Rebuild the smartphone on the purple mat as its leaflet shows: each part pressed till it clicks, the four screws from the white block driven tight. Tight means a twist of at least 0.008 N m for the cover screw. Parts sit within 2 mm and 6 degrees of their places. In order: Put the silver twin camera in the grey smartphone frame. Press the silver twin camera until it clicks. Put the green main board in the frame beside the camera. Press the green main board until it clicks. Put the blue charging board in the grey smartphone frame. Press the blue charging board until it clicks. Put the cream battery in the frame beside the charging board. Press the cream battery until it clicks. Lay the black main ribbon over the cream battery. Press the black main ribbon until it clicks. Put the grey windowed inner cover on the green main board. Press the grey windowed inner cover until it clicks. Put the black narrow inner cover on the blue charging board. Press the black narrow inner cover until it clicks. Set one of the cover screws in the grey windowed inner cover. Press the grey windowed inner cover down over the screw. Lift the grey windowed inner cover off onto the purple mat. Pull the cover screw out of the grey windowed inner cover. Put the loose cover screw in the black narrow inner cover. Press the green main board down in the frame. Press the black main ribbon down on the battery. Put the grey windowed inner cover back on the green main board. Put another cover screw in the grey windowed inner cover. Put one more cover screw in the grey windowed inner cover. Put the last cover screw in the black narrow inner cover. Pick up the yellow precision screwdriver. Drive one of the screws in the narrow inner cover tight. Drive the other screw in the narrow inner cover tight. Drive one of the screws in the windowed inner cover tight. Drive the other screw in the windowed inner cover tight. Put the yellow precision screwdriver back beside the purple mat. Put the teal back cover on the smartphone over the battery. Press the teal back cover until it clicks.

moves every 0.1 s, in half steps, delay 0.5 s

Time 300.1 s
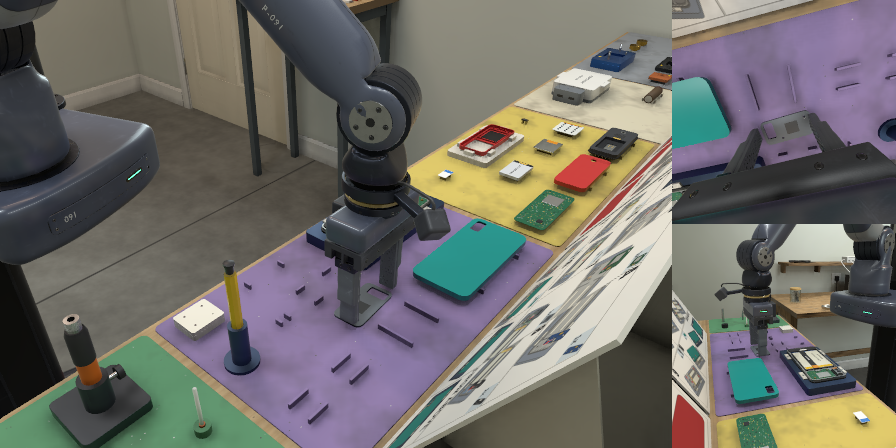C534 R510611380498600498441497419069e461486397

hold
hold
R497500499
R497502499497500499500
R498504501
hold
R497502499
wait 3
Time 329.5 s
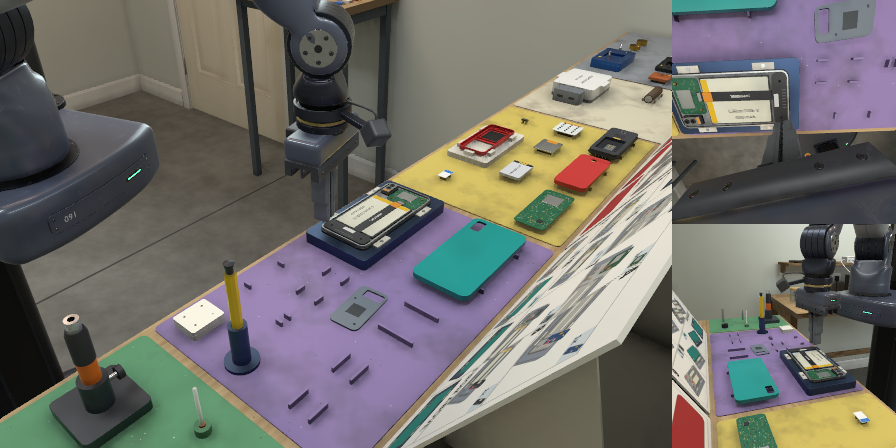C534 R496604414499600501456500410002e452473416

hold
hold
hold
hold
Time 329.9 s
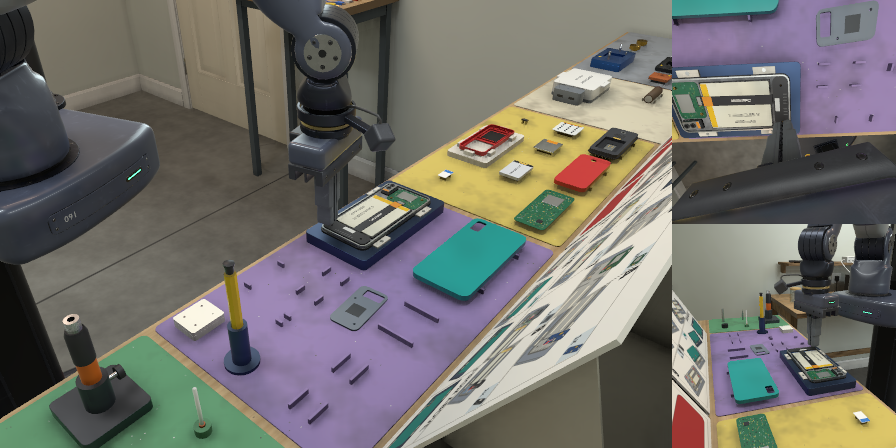C534 R497605414499600501456500410002e453474415

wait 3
R498502501
hold
hold
R497500499
hold
hold
R500500500
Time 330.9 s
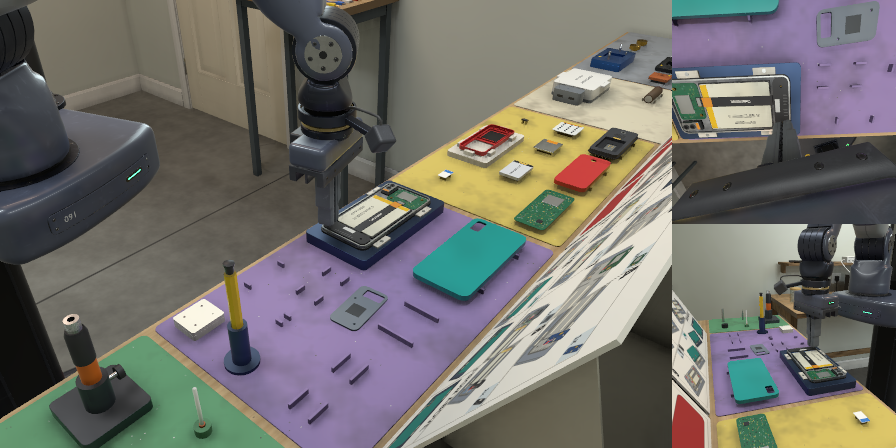C534 R497605414499600501456500410002e454474415

R500502500
hold
hold
hold
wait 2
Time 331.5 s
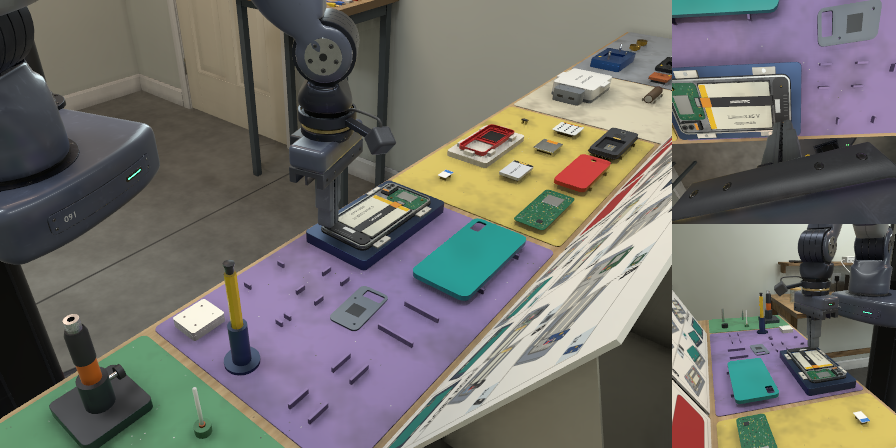C534 R497606414499600501456500410002e454474415

R497498499500500500507
hold
hold
hold
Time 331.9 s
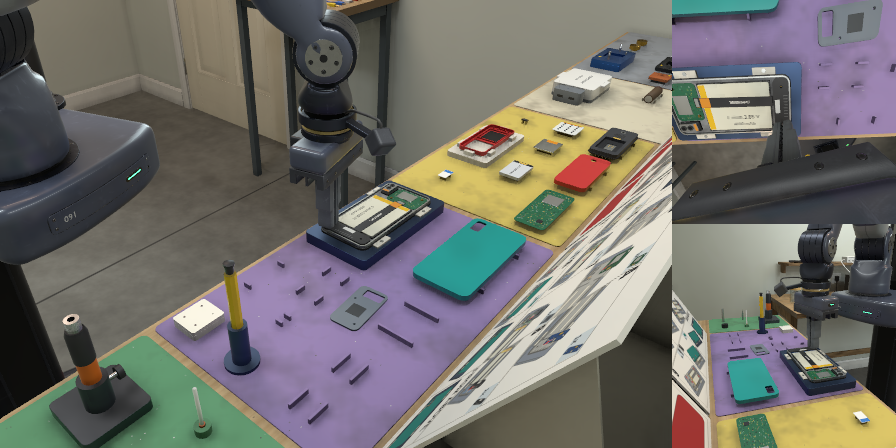C534 R497606414499600501456500410002e454475415

hold
hold
R498496501
R498492501
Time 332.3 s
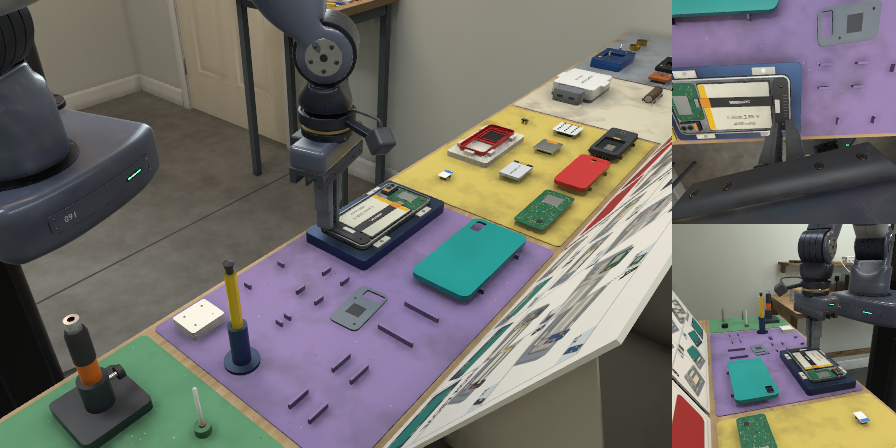C534 R497606414499600501456500410008e454475415

R498492501
R496494499
R492494501
R492494503
R494494502
R494496502
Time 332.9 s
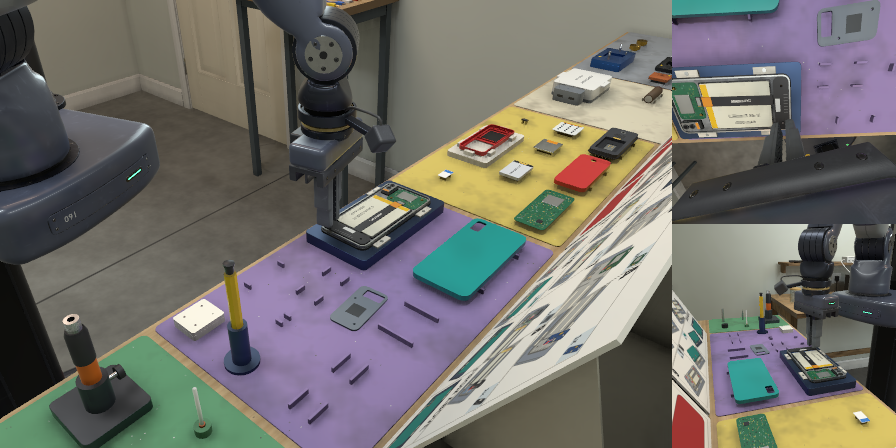C534 R497605414499600501456500410008e454474415

hold
hold
hold
hold
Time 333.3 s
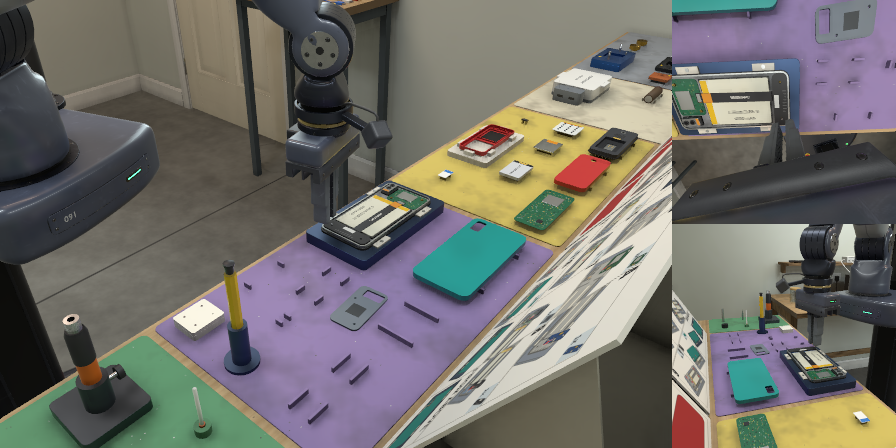C534 R496604414499600501456500410008e453473416

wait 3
R497494499
R499490498499500498500
R505482496499502496500
R515474495496504493492
R539458496491506484500
R559448501486510475500
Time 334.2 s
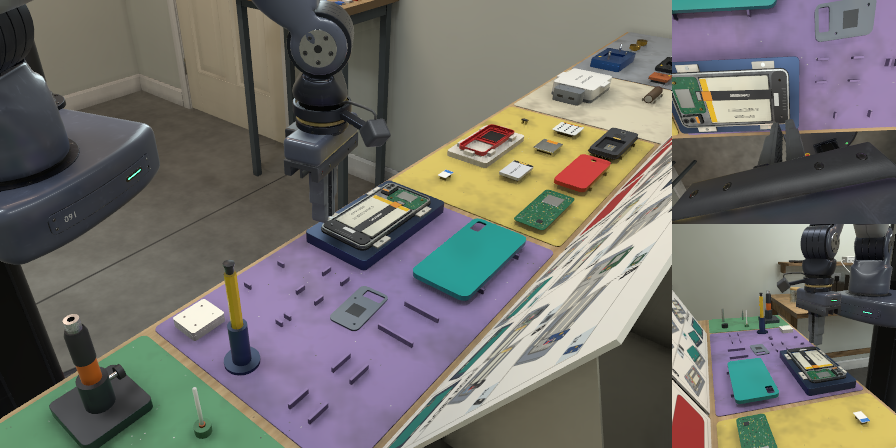C534 R495604414499600501456500410008e452473416

R576454519484514470500
R582468536481516468500
R571488548482514472500
R556506555483512474500
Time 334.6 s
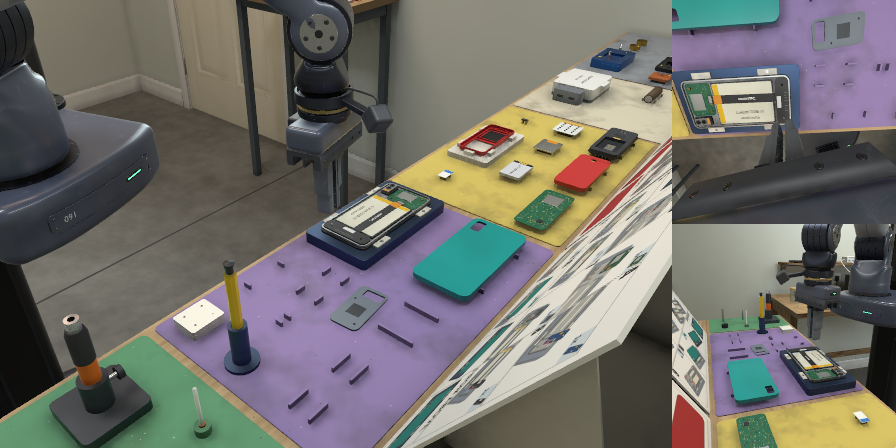C534 R498599414503600498454500411002e450471416

R537524555484512476500
R520534554484512478500
R505538547487510479500
R495538535490508482500
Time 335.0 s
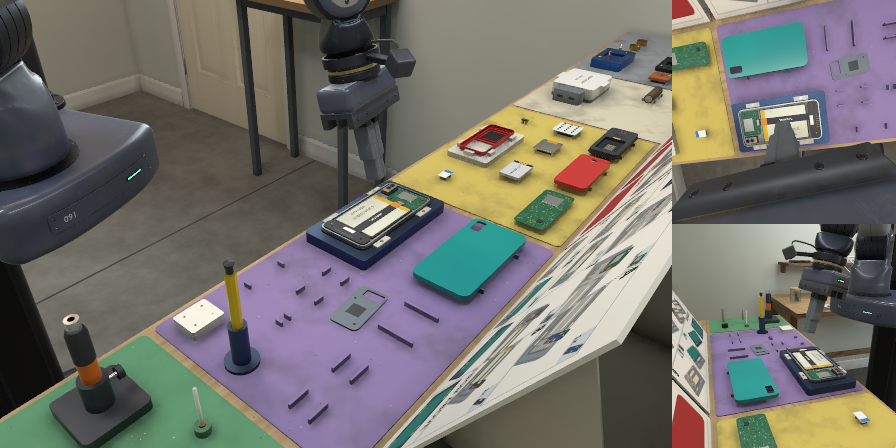C534 R515591419524596484445499416000e447469422

R490532522492506488500
R491520511496504493500
R495508504
hold
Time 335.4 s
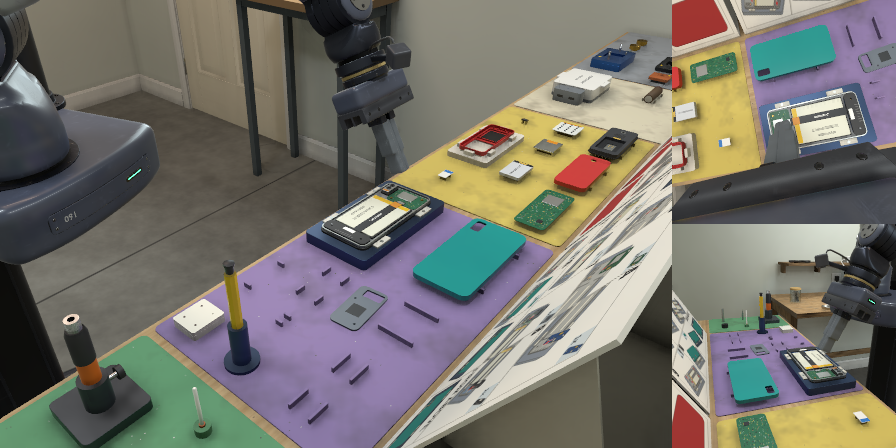C534 R522597432538587469438499421000e453475434

R497500499
hold
hold
hold
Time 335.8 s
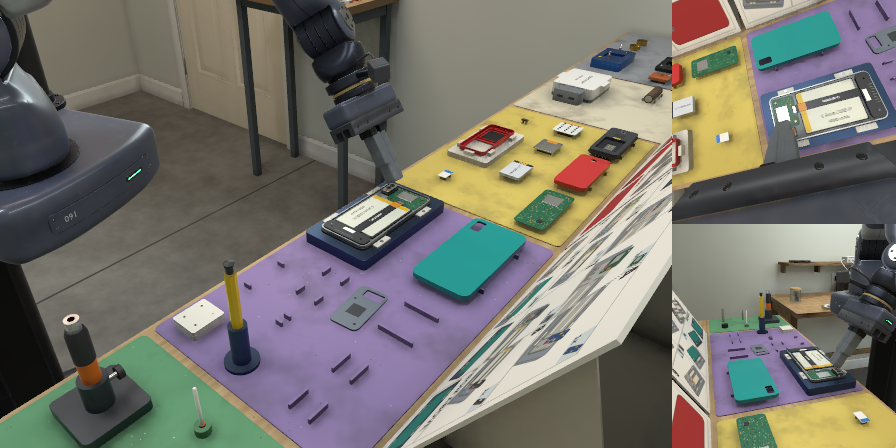C534 R521603436543583464435500424000e456480442

R497502499
R499504498
R499504498
R497504499
R497504499
hold
R499500498
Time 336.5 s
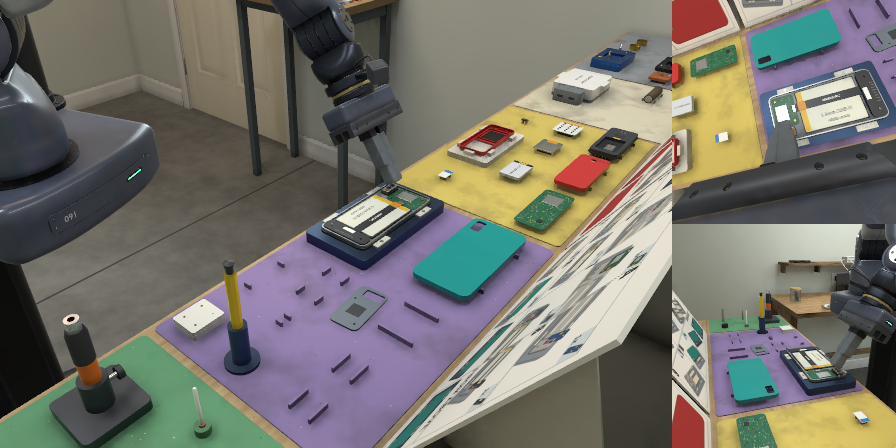C534 R521603436543583464435500424000e457481442

hold
hold
R497500499
hold
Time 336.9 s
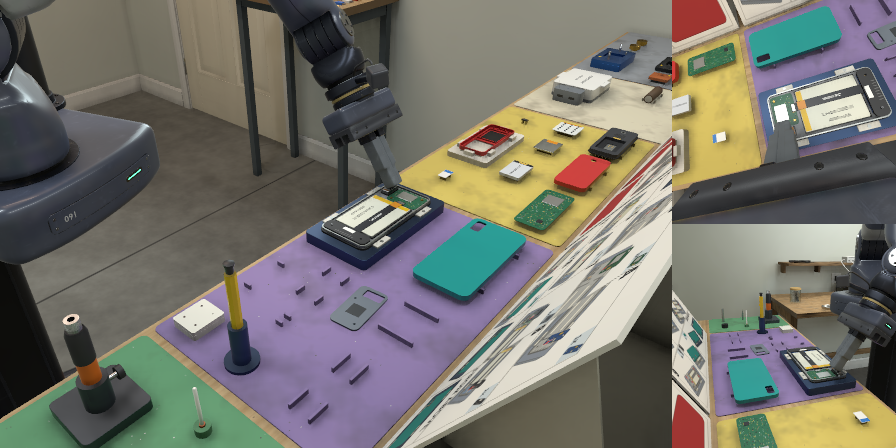C534 R521604436543583464435500424000e457482443

R497500499
hold
hold
R497498499
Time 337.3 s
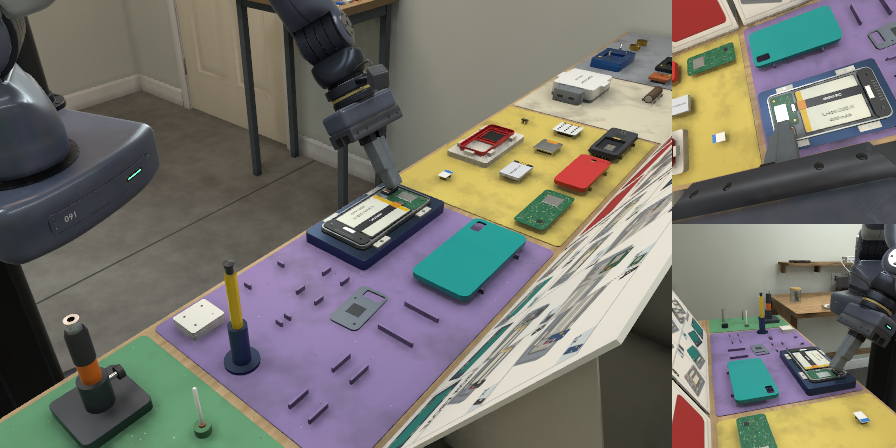C534 R521605436543583464435500424000e458482443

R499494498
R504490494
R510490486
R518492477
R521496474
R518500479
R513502483
R506502492
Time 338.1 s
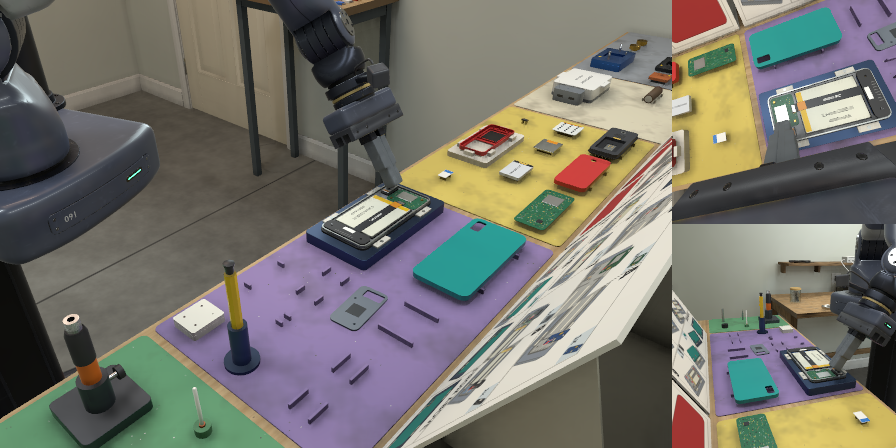C534 R521604436543583464435500424000e457481442

R501500496
hold
hold
hold
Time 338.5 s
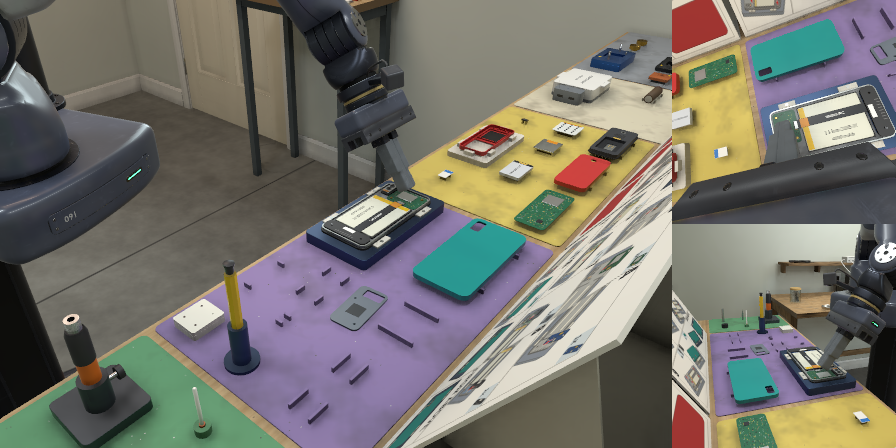C534 R525603431543583464435500424000e459482439

hold
R497500499
R497502499498500501500
R497502499
R499504498
R499504498
R497504499
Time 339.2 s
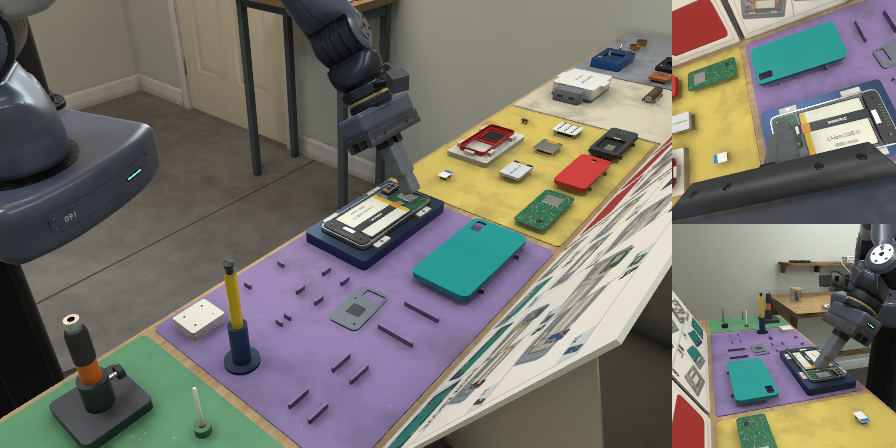C534 R527604430543583464435500424000e460483438

hold
R497500499
hold
hold
